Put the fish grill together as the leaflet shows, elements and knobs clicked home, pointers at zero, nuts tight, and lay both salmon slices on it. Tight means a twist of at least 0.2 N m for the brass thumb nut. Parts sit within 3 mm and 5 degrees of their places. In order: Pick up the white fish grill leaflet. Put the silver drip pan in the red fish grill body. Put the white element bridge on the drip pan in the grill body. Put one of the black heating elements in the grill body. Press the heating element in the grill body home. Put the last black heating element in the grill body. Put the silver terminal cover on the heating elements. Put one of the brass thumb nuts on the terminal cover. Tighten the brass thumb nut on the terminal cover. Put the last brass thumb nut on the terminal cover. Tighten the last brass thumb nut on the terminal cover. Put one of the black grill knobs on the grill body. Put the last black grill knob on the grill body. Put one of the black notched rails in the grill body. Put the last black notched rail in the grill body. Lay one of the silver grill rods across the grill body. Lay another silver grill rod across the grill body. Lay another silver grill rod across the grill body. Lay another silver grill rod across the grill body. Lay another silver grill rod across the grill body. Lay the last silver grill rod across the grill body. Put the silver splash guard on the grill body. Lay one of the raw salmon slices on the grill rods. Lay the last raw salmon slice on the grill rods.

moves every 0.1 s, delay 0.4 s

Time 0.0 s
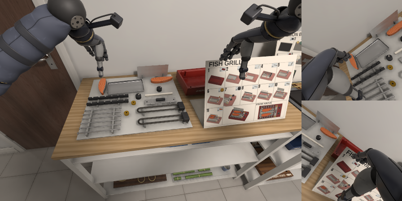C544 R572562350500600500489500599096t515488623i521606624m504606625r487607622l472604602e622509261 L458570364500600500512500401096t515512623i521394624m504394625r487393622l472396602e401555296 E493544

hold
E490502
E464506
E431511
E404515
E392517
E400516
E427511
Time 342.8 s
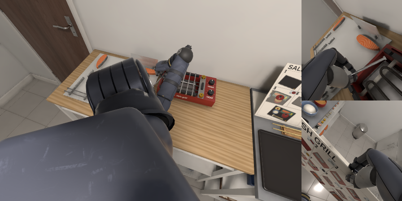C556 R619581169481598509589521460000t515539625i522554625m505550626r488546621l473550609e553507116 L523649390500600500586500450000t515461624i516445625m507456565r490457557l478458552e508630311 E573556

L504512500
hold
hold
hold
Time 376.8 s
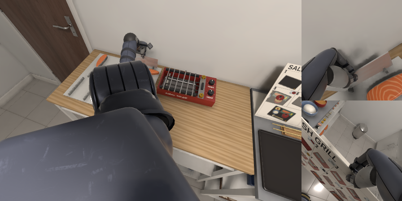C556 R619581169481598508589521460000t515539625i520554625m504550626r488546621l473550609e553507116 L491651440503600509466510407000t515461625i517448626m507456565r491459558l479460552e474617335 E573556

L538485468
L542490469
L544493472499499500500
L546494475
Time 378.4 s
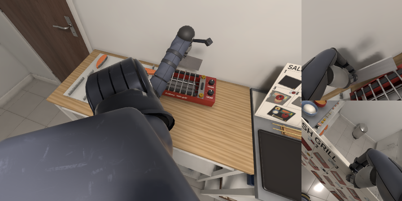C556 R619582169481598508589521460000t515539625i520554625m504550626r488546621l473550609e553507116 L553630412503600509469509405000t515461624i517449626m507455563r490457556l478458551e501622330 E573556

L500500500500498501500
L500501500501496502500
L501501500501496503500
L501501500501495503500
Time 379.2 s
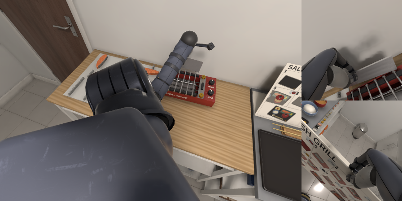C556 R619582169481598509589521460000t515539624i521554625m504551626r487547621l473550609e553507116 L555634412500599511474510404000t515461624i517449626m507455563r490457556l478458551e503623328 E573556

hold
hold
hold
L500504500500499501500
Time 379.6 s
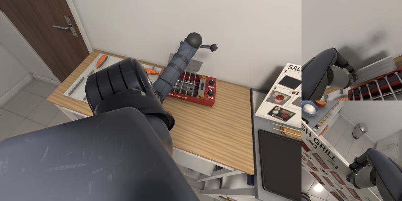C556 R619582169481598509589521460000t515539624i521554625m504551626r487547621l473550609e553507116 L555634413494599513482512402000t515461624i517449626m507455563r490457556l478458551e505623328 E573556

L501508499
L501510499
L500509500
L499506500
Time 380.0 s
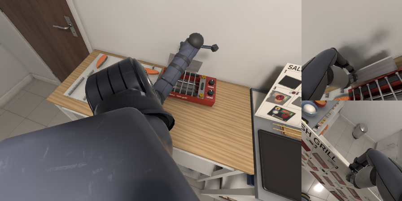C556 R619582169481598508589521460000t515539624i521554625m504551626r487547621l473550609e553507116 L555634413493599513483512402000t515461624i517449626m507455563r490457556l478458551e505623328 E573556

L499503500
L499502499
hold
L499501499
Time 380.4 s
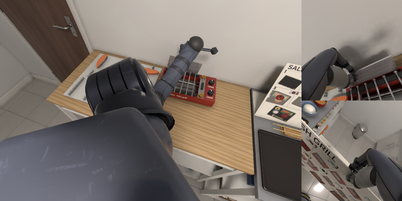C556 R619582169481598509589521460000t515539624i521554625m504551626r487547621l473550609e553507116 L555638413492599513484511402000t515461624i517449626m507455563r490457556l478458551e505623327 E573556

L499501499
L499501498
hold
L500500499
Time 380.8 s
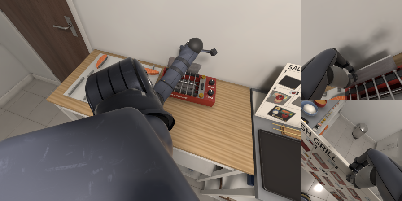C556 R619582169481598508589521460000t515539624i521554625m504551626r487547621l473550609e553507116 L555640412492599513484511402000t515461624i517449626m507455563r490457556l478458551e505624326 E573556

L500501499
L499501499
L499501499
hold
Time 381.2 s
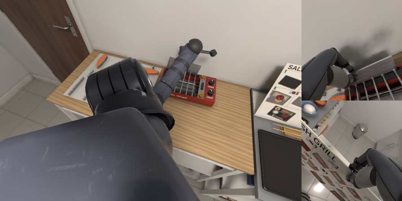C556 R619582169481598508589521460000t515539624i521554625m504551626r487547621l473550609e553507116 L555640412492599513484511402000t515461624i517449626m507455563r490457556l478458551e505624326 E573556

hold
Lt504489496
hold
hold
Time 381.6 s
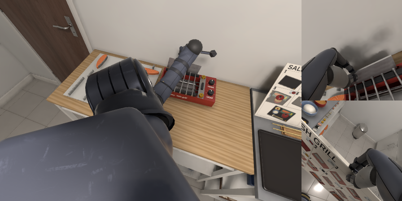C556 R619582169481598508589521460000t515539624i521554625m504551626r487547621l473550609e553507116 L555641411492599513484511402000t515461624i517449626m507455563r490457556l478458551e504625325 E573556

hold
L502500501498500500500
L504501502496500501500
L504502502496501501500
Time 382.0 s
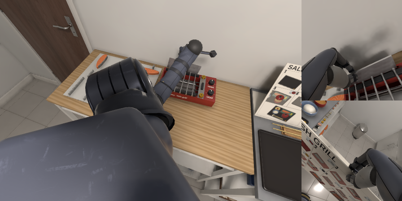C556 R619582169481598508589521460000t515539624i521554625m504551626r487547621l473550609e553507116 L555641411492599513484511402000t515462624i517449626m507455563r490457556l478458551e504625325 E573556

L501504501498501499500
L499504501499500498500
L498505500499500498500
L498505500499500497500
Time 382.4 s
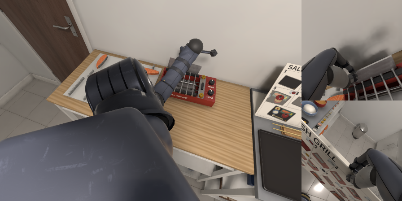C556 R619582169481598509589521460000t515539624i521554625m504551626r487547621l473550609e554507116 L556641412491599510484509402000t515462624i517449626m507455563r490457556l478458551e506624326 E573556

L498505500500500497500
L497504501500500497500
L497504501499500497500
L497505501499500497500
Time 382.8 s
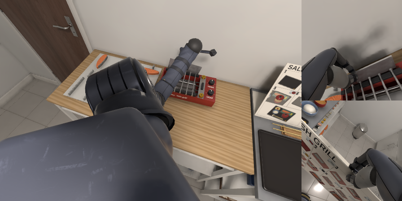C556 R619581169481598509589521460000t515539624i521554625m504551626r487547621l473550609e554507116 L556644412494600507483506402000t515462624i517449626m507455563r490457556l478458551e506624326 E573556

L497505500499500498500
L497503500499500498500
L499501500
hold
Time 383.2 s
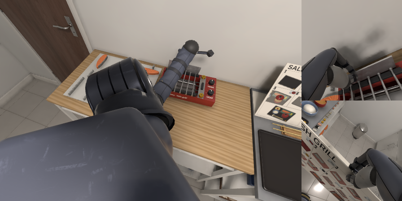C556 R619582169481598509589521460000t515539624i521554625m504551626r487547621l473550609e553507116 L555646412498600506483506402000t515462624i517449626m507455563r490457556l478458551e504625325 E573556

hold
Lt502492498i501507498
L500499500t501497499i501502499
Lt500501500i500499500
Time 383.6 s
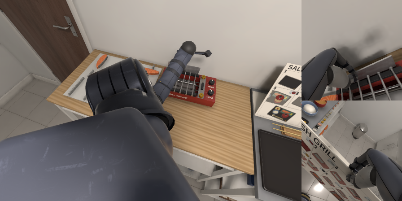C556 R619582169481598509589521460000t515539624i521554625m504551626r487547621l473550609e553507116 L555648413501600506483506402000t515462624i517449626m507455563r490457556l478458551e504625325 E573556

Lt500502500i499498501
Lt501502500i499495501
Lt501503499i499494500
Lt500507500i499490500m500501505r500502503l501502502
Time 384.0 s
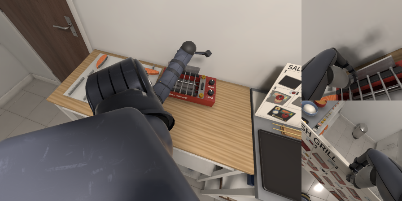C556 R619582169481598509589521460000t515539624i521554625m504551626r487547621l473550609e553507116 L555647413501600505483506402000t515462625i517449626m507455563r490457556l478458551e504625325 E573556

Lt500504500m500500505r500503504l500501503
Lt499501500m500501504r500501505l501502505
Lt500499500i500498500m500500502r500501503l500501504
Lm500500502r500500502l500500502
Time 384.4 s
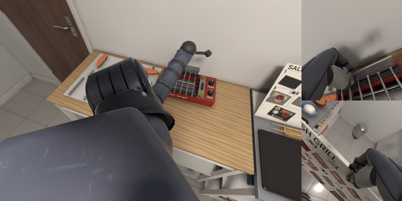C556 R619582169481598509589521460000t515539624i521554625m504551626r487547621l473550609e553507116 L555647413501600506483506402001t516466624i516445626m507455563r490457556l478458551e504625325 E573556

Lr500500502l500500502
Lm499500502r500500502
Lm499500502r500500502l500500502
L499497500m500500502r500500502
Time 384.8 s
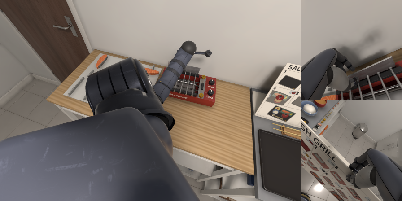C556 R619582169481598509589521460000t515539624i521554625m504551626r487547621l473550609e553507116 L555647413501600506483506402007t515469624i516438626m507456569r490460561l478460556e504625325 E573556

L498493501m500500502r500500502
L493491502m500500502r500500502l501500501
Rm500494497r501497499 L487492503500501500500t500503500i499498500
L478498505499503501500t500511500i499489500m500500501l501501501
L469505508499503501500t500519500i500481500m500501501
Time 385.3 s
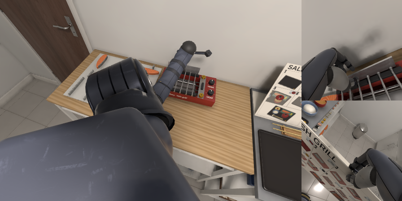C556 R619582169481598509589521460000t515539624i521554625m504551626r487547621l473550609e553507116 L555647413501600506483506402007t515469624i516437626m506456571r490459564l478460558e504625325 E573556

L460511510499504500500
Rm501496498 L455513512499505500500t500510500
L453513512499505500500
L453514511498504500500
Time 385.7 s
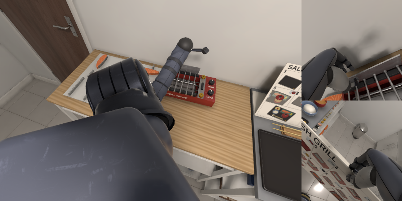C556 R619582169481598509589521460000t515539624i521554625m503550626r488547621l473550609e553507116 L547644414500600505481505402017t515475625i515431626m506456573r490460566l479461560e497625326 E573556

L453514512498504500500
L454513512499505500500
L455513511499505500500
L457513510499504500500
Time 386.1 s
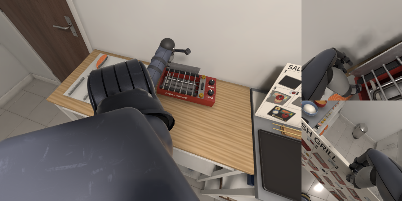C556 R619582169481598509589521460000t515539624i521554625m504550626r488546621l473550609e554507116 L530649419500600503475503403036t515488625i516418626m506457574r490460566l479461560e487625326 E573556

L466510508499503500500
L476506506500502500500
L488504503500501501500
hold
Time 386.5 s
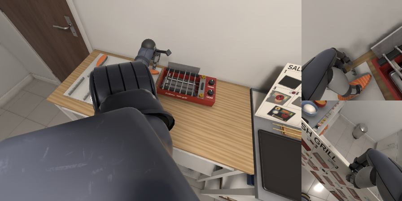C556 R619582169481598509589521460000t515539624i521554625m504550626r488547621l473550609e553507116 L510655424500600501468501405037t515489625i516418626m506457574r490460566l479461560e475623327 E573556

L500500500
hold
L500501500
L503508498500498500500
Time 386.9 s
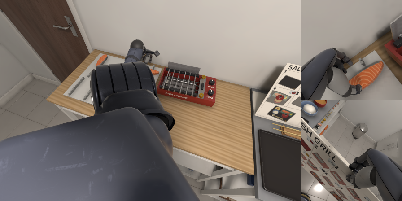C556 R619581169481598509589521460000t515539624i521554625m504550626r488547621l473550609e554507116 L499659426500600500464500407037t515489625i516418626m506457574r490460566l479461560e470621328 E573556

L507516496500495499500
L508520495500494499500
L506520496500495500500
L503517498
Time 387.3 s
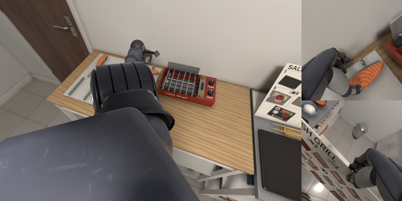C556 R619582169481598509589521460000t515539624i521554625m504550626r488547621l473550609e554507116 L499659426500600500465500406037t515489625i516418626m506457574r490460566l479461560e470621328 E573556

L501513500t500496500i499502500
L499508501t500494500i499504500
L499504500
Lt500496500i500505500
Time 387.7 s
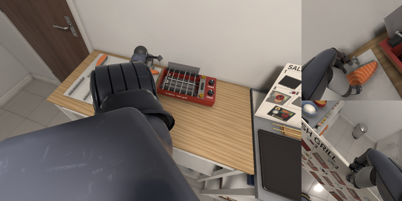C556 R619582169481598509589521460000t515539624i521554625m504550626r488547621l473550609e553507116 L501667425500600500472500404037t515489625i516418626m506457574r490460566l479461560e473624325 E573556

Lt500501500i501506500
L500500500i501506500
Li500507500
Li500507500
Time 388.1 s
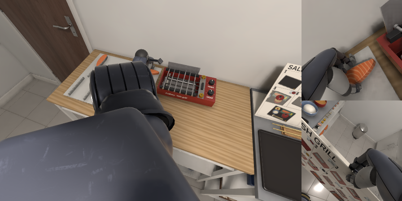C556 R619581169481598508589521460000t515539624i521554625m504550626r488547621l473550609e554507116 L502671424500600500472500404031t515484625i515421626m506457574r490460566l479461560e474624325 E573556

Li500504500
Lt500494499i500505498r500500499l500500499
Lt501491499i501507498m500500497r500500497l500500497
Lt500495499i500504499m500500498r500500498l500500498
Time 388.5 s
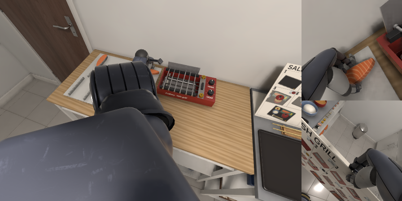C556 R619582169481598509589521460000t515539624i521554625m504550626r488547621l473550609e553507116 L502671425500600500472500404028t515485625i515427626m506457574r490460566l479461560e474624325 E573556

Lt500499500i500501500m500500499r500500501l500500501
Lt500503501i500499501m500500502
Lt500504500i500497500
Lt500505500i500496500
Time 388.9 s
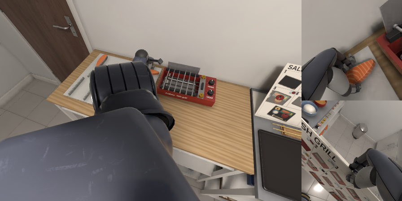C556 R619582169481598509589521460000t515539624i521554625m504550626r488547621l473550609e553507116 L502671424500600500472500404025t515484624i515431625m506457573r490460565l479461559e474624325 E573556

Lt500506500i500493500
Lt500502500i500489500
Lt500498500i500490500
Lt500495500i500493499
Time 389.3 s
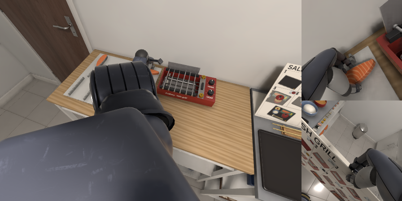C556 R619582169481598509589521460000t515539624i521554625m504550626r488547621l473550609e553507116 L502671424500600500472500404028t515486625i515429626m506457573r490460566l479461559e474624325 E573556

Lt500496500i500497499
Li500502500
Li500504501
hold
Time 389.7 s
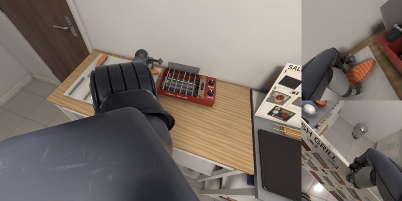C556 R619582169481598509589521460000t515539624i521554625m504550626r488547621l473550609e554507116 L502671425500600500472500404037t515490625i515419626m506457574r490460566l479461559e474624325 E573556

Lt500501500i500501500
L497500498500502500500
L493500496500503500500
L491500498500504500500t500501500
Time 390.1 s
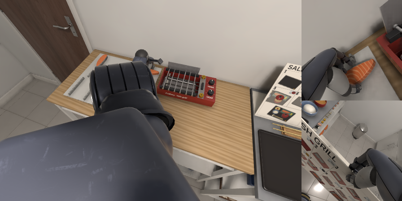C556 R619582169481598509589521460000t515539624i521554625m504550626r488547621l473550609e553507116 L502671425500600500472500404033t515486625i515418625m506457574r490460566l479461559e474624325 E573556

L492500501500504500500
L495499501
L498500501500501500500
hold
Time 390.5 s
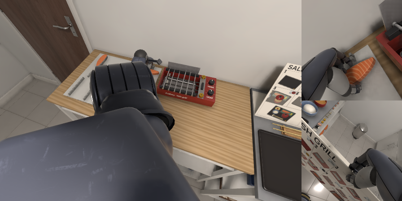C556 R619582169481598509589521460000t515539624i521554625m504550626r488547621l473550609e553507116 L500671424500600500470500405033t515486625i515420626m506457574r490460566l479461559e472624324 E573556

L500500500
Lt500497500i500503500
Lt500495500i500505500
Li500505500
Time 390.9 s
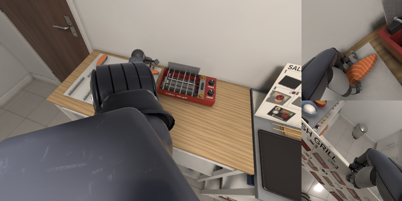C556 R619581169481598509589521460000t515539624i521554625m504550626r488547621l473550609e554507116 L498671424500600500466500406034t515487625i515420625m506457574r490460566l479461559e471623324 E573556

Lt500496500i500505500
Lt500496500i500500499
Lt500496500i500499500
Lt500498499i500504499
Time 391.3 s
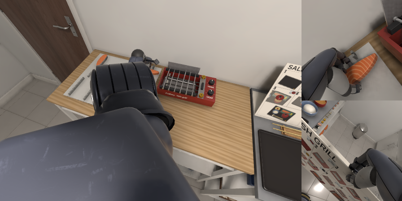C556 R619582169481598509589521460000t515539624i521554625m504550626r488547621l473550609e553507116 L498671424500600500466500406030t515485625i515422626m506457574r490460566l479461559e471623325 E573556

Lt500495499i501510499m500500498r500500498l500500498
Lt500494499m500500497r500500497l501500497
Li501507500m500500497
Lt501492499m500500497r500500497l501499497
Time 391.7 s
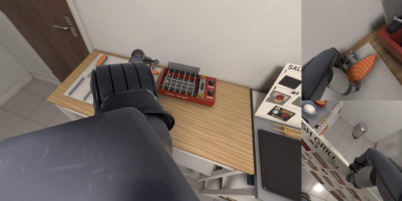C556 R619582169481598509589521460000t515539624i521554625m504550626r488547621l473550609e553507116 L498671424500600500466500406026t515481625i515423625m506457574r490460566l479461559e470623324 E573556

Lm500500497r500500497
Lt501492499i501507499m500500497l500500498
Li500507499m500500497r500500497l500500498
hold
